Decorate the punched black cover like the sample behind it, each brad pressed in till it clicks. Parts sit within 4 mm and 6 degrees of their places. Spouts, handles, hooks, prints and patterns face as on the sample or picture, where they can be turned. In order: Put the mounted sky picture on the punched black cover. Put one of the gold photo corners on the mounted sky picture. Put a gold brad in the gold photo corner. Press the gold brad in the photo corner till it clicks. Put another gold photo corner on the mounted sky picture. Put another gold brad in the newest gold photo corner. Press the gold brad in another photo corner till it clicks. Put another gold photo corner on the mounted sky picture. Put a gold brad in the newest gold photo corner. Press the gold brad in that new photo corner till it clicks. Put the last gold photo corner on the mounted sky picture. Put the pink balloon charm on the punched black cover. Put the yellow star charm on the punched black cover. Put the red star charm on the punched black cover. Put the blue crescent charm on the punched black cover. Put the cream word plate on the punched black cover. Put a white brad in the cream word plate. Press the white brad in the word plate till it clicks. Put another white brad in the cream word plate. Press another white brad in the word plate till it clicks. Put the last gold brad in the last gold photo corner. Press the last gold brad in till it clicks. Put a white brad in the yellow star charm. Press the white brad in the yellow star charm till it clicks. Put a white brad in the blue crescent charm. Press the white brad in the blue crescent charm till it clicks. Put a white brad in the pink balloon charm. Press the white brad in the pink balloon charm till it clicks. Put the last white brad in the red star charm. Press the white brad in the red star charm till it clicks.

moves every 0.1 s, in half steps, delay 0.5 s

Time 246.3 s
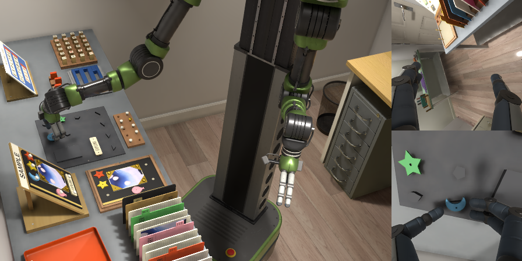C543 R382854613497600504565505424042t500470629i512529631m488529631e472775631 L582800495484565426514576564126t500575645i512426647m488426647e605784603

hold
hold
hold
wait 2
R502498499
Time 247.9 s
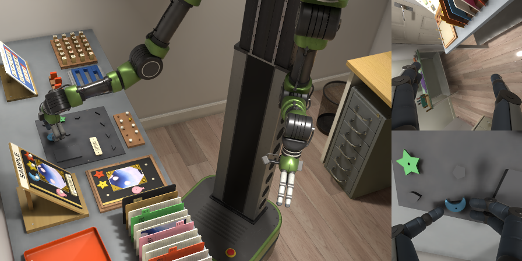C543 R382855613496600504565505424042t500470629i512529631m488529631e471775631 L582800495484565426514576564126t500575645i512426647m488426647e605784603

hold
hold
hold
Rt500505500i500495500m500495500
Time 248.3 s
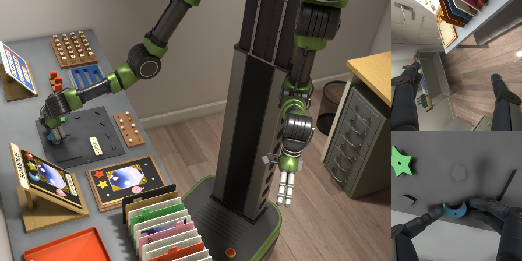C543 R382859613497600504565505424042t500470629i512529631m488529631e470774630 L582800495484565426514576564126t500575645i512426647m488426647e605784603

hold
Rt500505500i500495500m500495500
Rt500501500i500499500m500499500
Rt500503499i500497499m500498499
Rt500502500i500497500m500498500
Rt500502499i500498499
Rt500503499i500497499m500497500
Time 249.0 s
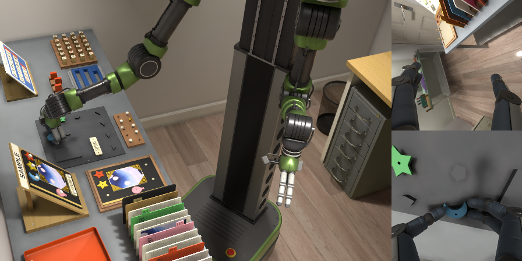C543 R382859613496600504565505424034t500474629i512525631m488525631e470774630 L582800495484565426514576564126t500575645i512426647m488426647e605784603

hold
Rm500497499
hold
Rt500504499
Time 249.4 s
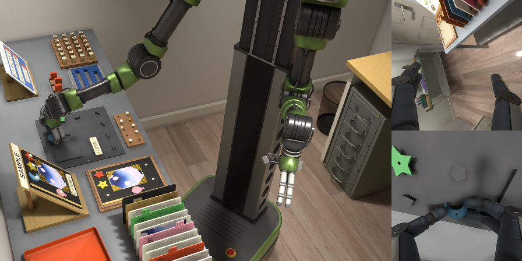C543 R382859613496600504565505424029t500476629i512522631m488523630e470774630 L582800495484565426514576564126t500575645i512426647m488426647e605784603

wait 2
R501500502t500502499i500499499m500499499
Rt500500499i500499500m500499500
Rt500498500i500502500m500502500
Rt500497500i500503500m500503500
Rt500495500i500505500m500505500
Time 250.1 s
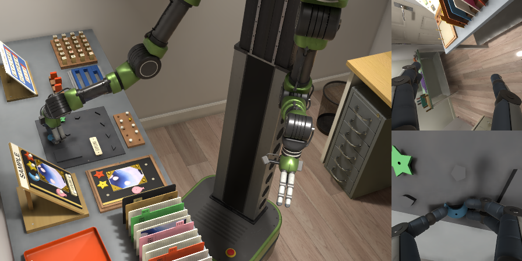C543 R382859613496600504565505424029t500476629i512522630m488522631e470774630 L582800495484565426514576564126t500575645i512426647m488426647e605784603

Rt500495500i500505500m500505500
hold
Rt500498501
Ri500501500
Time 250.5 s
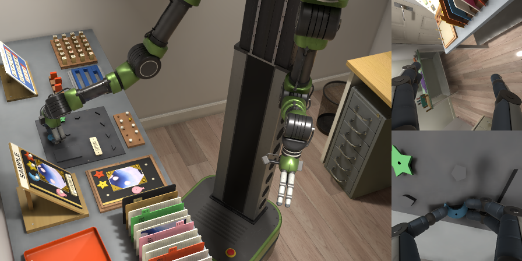C543 R382859613496600504565505424029t500476629i512523630m488523631e470774630 L582800495484565426514576564126t500575645i512426647m488426647e605784603

hold
R502500499
hold
hold
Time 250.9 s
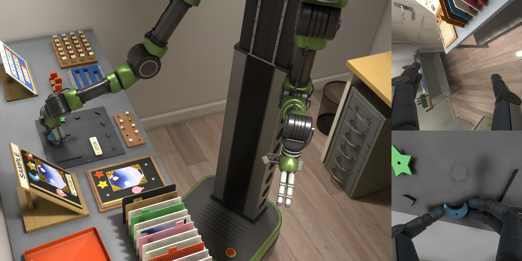C543 R382859613496600504565505424040t500471629i512528631m488528631e470774630 L582800495484565426514576564126t500575645i512426647m488426647e605784603

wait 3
Rt500505500i500495500m500495500
hold
Rt500505500i500495500m500495500
Rt500501500i500499500m500499500
Rt500503498i500499499m500499499
Ri500499499m500498499
